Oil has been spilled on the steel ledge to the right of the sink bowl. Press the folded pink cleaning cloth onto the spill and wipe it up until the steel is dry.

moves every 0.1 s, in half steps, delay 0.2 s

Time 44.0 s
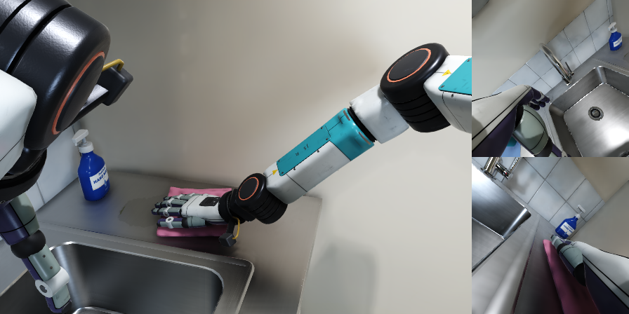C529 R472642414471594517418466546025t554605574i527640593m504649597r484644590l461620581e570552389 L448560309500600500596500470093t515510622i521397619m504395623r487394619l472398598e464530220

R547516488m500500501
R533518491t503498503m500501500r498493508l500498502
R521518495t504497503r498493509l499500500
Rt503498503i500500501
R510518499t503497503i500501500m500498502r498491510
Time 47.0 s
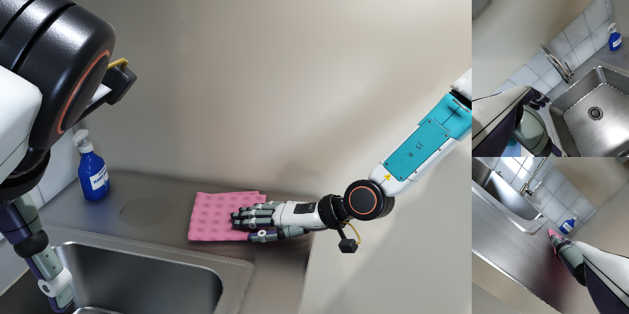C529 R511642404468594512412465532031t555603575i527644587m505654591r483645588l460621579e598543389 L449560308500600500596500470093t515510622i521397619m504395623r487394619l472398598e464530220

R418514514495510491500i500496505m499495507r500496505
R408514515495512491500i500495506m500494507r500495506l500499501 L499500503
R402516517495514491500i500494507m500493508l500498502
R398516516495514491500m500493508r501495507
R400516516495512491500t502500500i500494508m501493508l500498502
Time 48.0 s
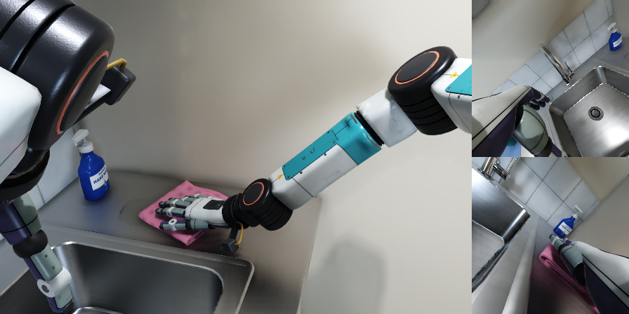C529 R466641413470593519421464550027t556604574i526640592m503651596r482642592l460619582e563555387 L448560308500600500596500470093t515510622i521397619m504395623r487394619l472398598e464531220

Rt501500500i501495506
Rr501496504l500501498
Rt501500500i502495505m502492509r501495505l500501498
hold
R495520498r501497503l501500500
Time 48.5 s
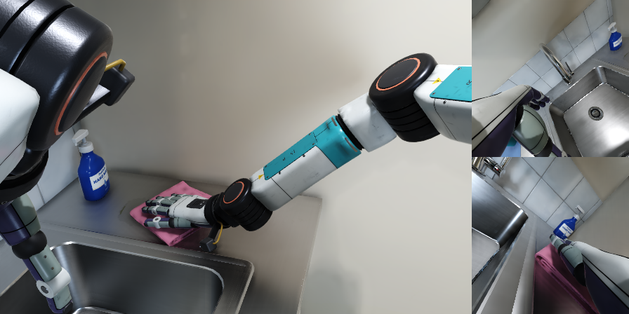C529 R461641414470593520422464552026t556604574i526640593m504650596r482641593l460620581e560556387 L449560308500600500596500470093t515510622i521397619m504395623r487394619l472398598e464530220

R487520500494494489500i501495505r501497504l500500501
R480520503i501496505r500496504
R478520503492494490500t498500500r500497503
R480520503492492490500
R484518501495492491500r500497504
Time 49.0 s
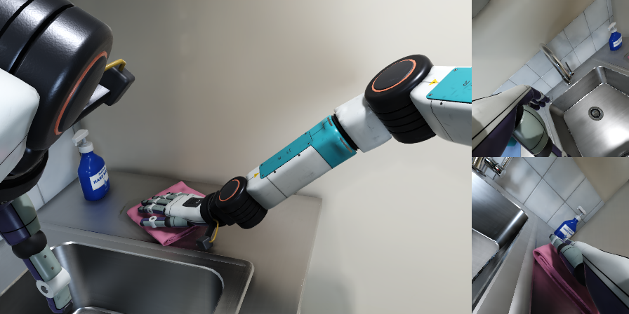C529 R458641415470594519421465550026t557603574i527639593m505650597r483641594l460620581e557557386 L449560308500600500596500470093t515510622i521397619m504395623r487394619l472398598e464530220

R488518502495494491500r500496504
R490520501495494491500i501496504r500497503
R492520501t500501500r500498502
R493518498i500497503m500493507r500497503
R491518499
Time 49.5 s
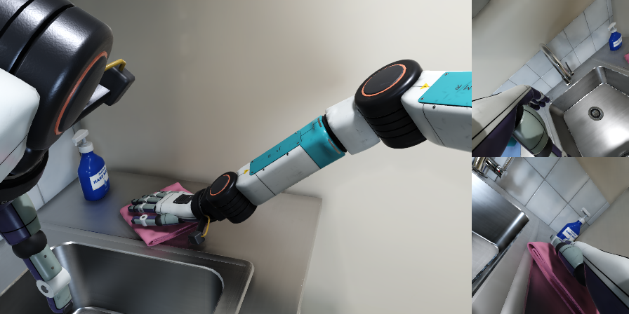C529 R454640417470594518419465546026t555604574i527639593m505649598r483640594l460620581e554558384 L449560308500600500596500470093t515510622i521397619m504395623r487394619l472398598e464530220

R491518499m500494507
R491520499t501499500
R491520499r501498503
R491518499t500500501m500493507
R491518499m500494506
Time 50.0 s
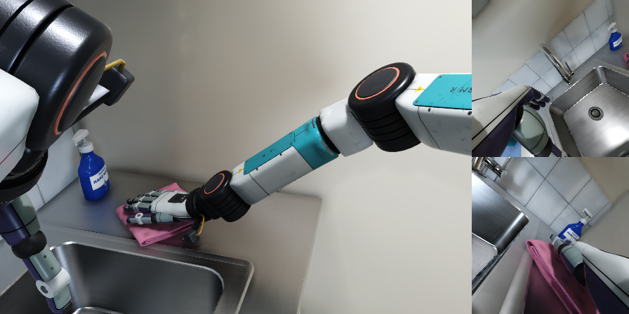C529 R451640418470594518419465546025t556604574i527639593m504650598r482640594l460620581e551558383 L449560308500600500596500470093t515510622i521397619m504395623r487394619l472398598e464530220

R491518499m501492508r500499501
R491518499m501494506
R491518499i499497503r500500501
R491518499
R491518499i499497504
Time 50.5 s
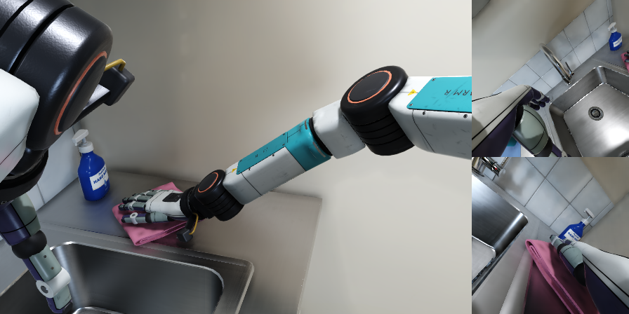C529 R448640419470594518419465546026t555604575i527639593m504649597r483641593l460620581e548559382 L449560308500600500596500470093t515510622i521397619m504395623r487394619l472398598e464530220

R491518499m501493508r500500501
R491516499
R491516499i500497504
R491518499r500500499
R489518500
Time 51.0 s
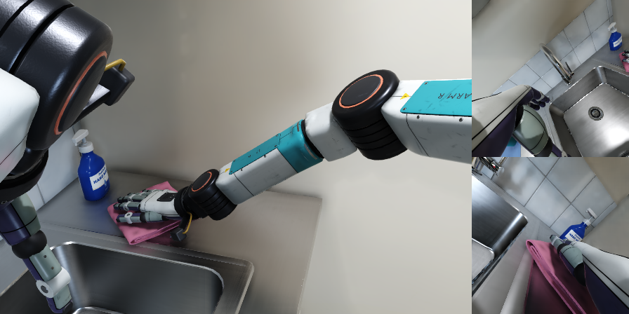C529 R446641419470594518418465546026t555604575i527640593m504650597r482642593l460620581e545560380 L449560308500600500596500470093t515510622i521397619m504395623r487394619l472398598e464530220

R489518500i500495505
R490518497
Ri500496504
Ri500498503r500500499
R502518495
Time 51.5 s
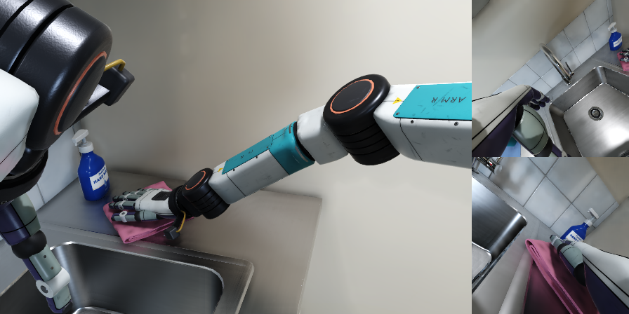C529 R443641420470594518419465546026t555604575i527640593m504650597r482642592l460620581e542560379 L448560308500600500596500470093t515510622i521397619m504395623r487394619l472398598e464530220

Ri500498503
R504518494i500496504m502493508
R514520491i500496505
R528520488i500497504
R550520485495496493500i500498502
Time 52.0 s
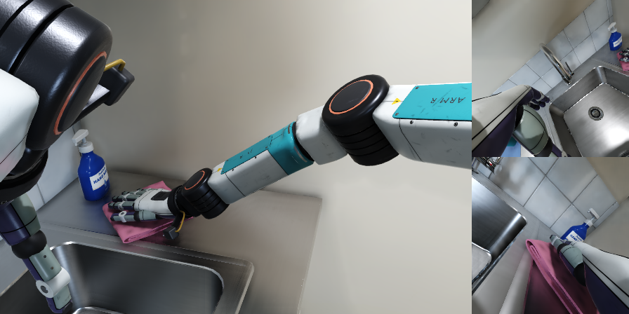C529 R443641420470594518418465546027t555604575i527640592m504650596r482643592l460620581e543560379 L448560308500600500596500470093t515510622i521397619m504395623r487394619l472398598e464530220

R570518482495494493500i500496505m500492509
R586518479495494493500
R594518478495494493500
R596520477495494493500i499495505m498491510
R596520477495494493500
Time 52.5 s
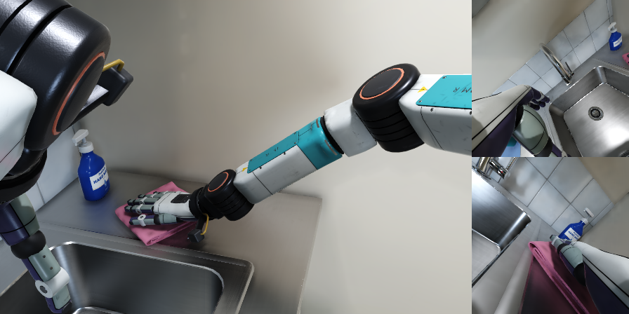C529 R458641416470594516417466543027t555604575i528641591m506651595r482643591l460620581e562558386 L448560309500600500596500470093t515510622i521397619m504395623r487394619l472398598e464530220

R597518479495494493500t501500500i499496504m498490511
R595518480495494493500i499496504m498489511
R585518481495494493500m497489511
R571518484t499500500i500497503m497488512
R553518488495498493500t501500500m498489512
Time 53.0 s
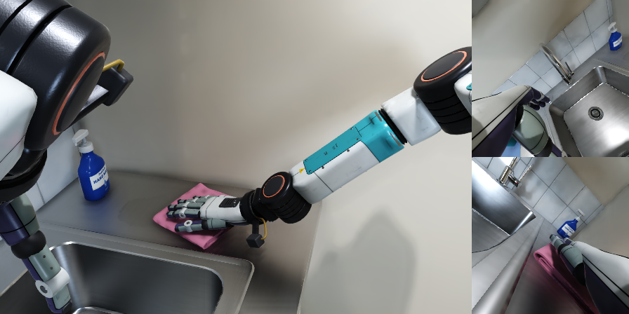C529 R481641411469594515414466539028t556604575i526641590m505651595r482643591l460620581e583554389 L448560309500600500596500470093t515510622i521397619m504395623r487394619l472398598e464530220

R539518491495498493500t499500500i500498503
hold
R514516497t499500500m499488513r500499501
Ri500495506m500487514
Ri500495507
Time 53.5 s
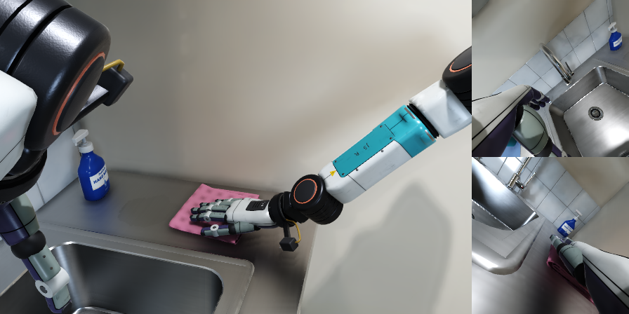C529 R490641408469594514414466537028t555604574i527642589m504652594r482644590l460620581e588551389 L448560309500600500596500470093t515510622i521397619m504395623r487394619l472398598e464530220

R510512499i500494507m500486515r500497503
R510496499i500493508m500486515r500496504
R508474497m500486514
R507444495r500500501
R507418491i500501499r500501500
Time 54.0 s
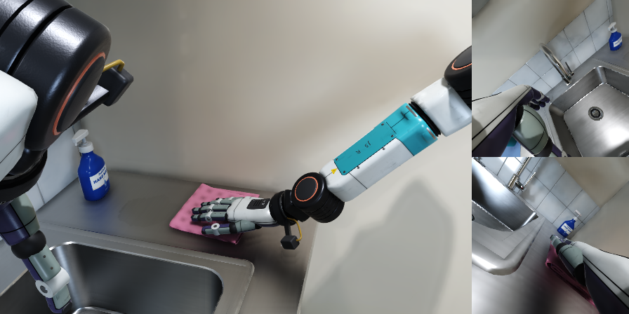C529 R491639408470594514413467537024t555604574i527637595m504647600r482640593l460620581e590549389 L448560309500600500596500470093t515510622i521397619m504395623r487394619l472398598e464530220

R510410486i500504495m500504496r500501499
R511416483i500505495m500508493
R511436483m500510490
R508460487m500507492
R504480492
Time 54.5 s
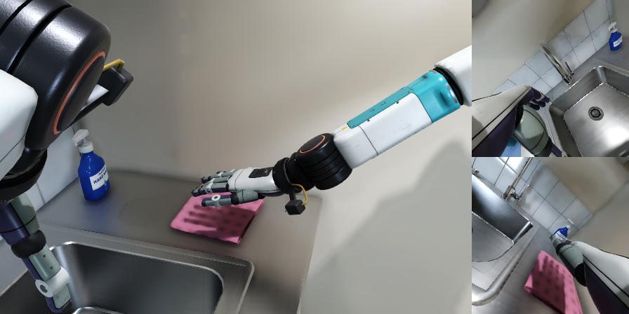C529 R493618405471595513413469538023t555604574i527640593m504644603r482641593l460620581e600538389 L448560309500600500596500470093t515510622i521397619m504395623r487394619l472398598e464530220

R501494497i500501499
Ri500500499
Ri500499500
Ri500499500
hold
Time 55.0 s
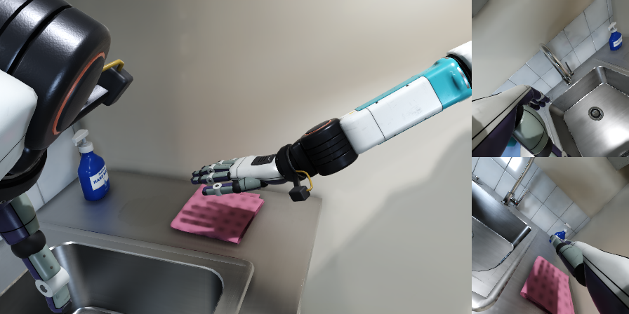C529 R494615404472595513413469538026t555604574i527641592m504649597r482641593l460620581e601537388 L448560309500600500596500470093t515510622i521397619m504395623r487394619l472398598e464530220

Ri500500501
hold
R503500501i500501500
hold
hold
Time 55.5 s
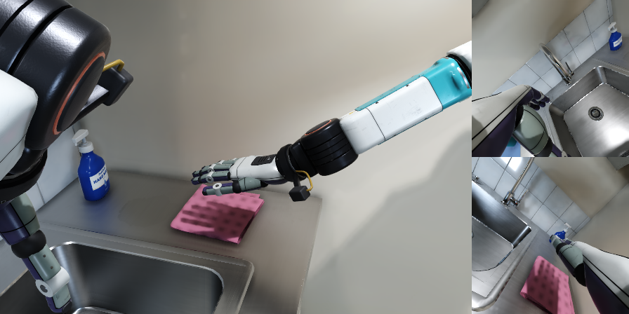C529 R494615404472595513413469538026t555604574i527640593m504649597r482641593l460620581e601537388 L448560309500600500596500470093t515510622i521397619m504395623r487394619l472398598e464530220

hold
hold
hold
hold
hold
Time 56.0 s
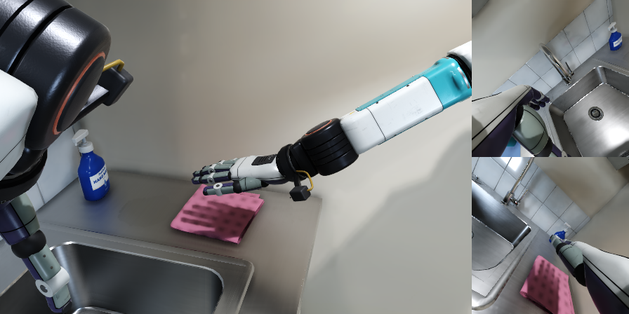C529 R494615404472595513413469538026t555604574i527641592m504649597r482641593l460620581e601537388 L448560309500600500596500470093t515510622i521397619m504395623r487394619l472398598e464530220

hold
hold
hold
hold
hold
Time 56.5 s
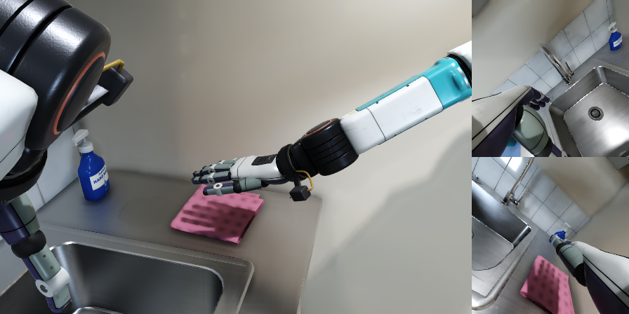C529 R494615404472595513413469538026t555604574i527641592m504649597r482641593l460620581e601537388 L448560309500600500596500470093t515510622i521397619m504395623r487394619l472398598e464530220

hold
hold
hold
hold
hold
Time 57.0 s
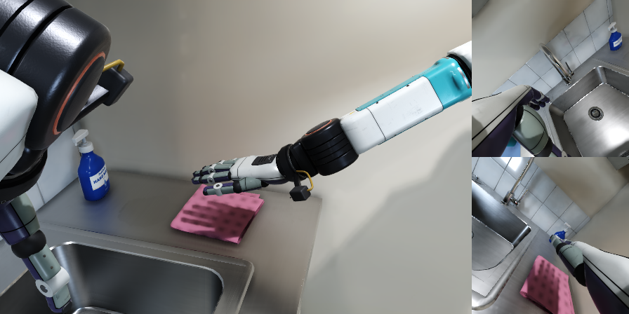C529 R494615404472595513413469538026t555604574i527641592m504649597r482641593l460620581e601537388 L448560309500600500596500470093t515510622i521397619m504395623r487394619l472398598e464530220

done
